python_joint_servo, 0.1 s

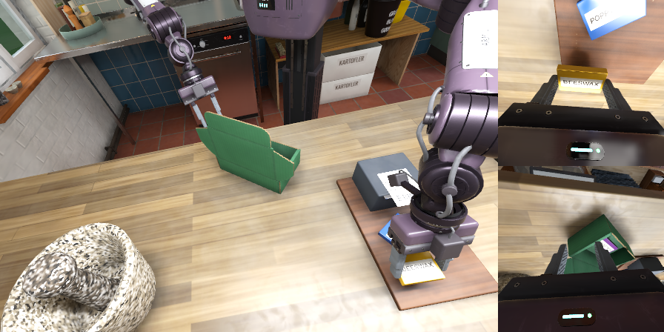R joints 93 53 -104 119 -49 -5 101, 463 -75 115, 23 45 -87, -80 60 10, 46. L joints 85 53 -97 52 -63 -7 127, 631 528 75, 27 21 -94, -61 79 0, 74. Torso joints 814. Base. Camera 874 376 566, -50 -41 -76, -51 85 -13
right.servo_j([1.618, 0.924, -1.812, 2.075, -0.850, -0.087, 1.763])
right.gripper.move(0.046)
left.servo_j([1.492, 0.922, -1.700, 0.905, -1.105, -0.129, 2.210])
left.gripper.move(0.074)
torso.move(0.814)
base.move(0.000, 0.000, 0.000)

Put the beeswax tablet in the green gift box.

right.servo_j([1.620, 0.926, -1.811, 2.076, -0.852, -0.085, 1.764])
left.servo_j([1.542, 1.030, -1.697, 1.155, -1.153, -0.177, 2.267])
left.gripper.move(0.066)
torso.move(0.812)
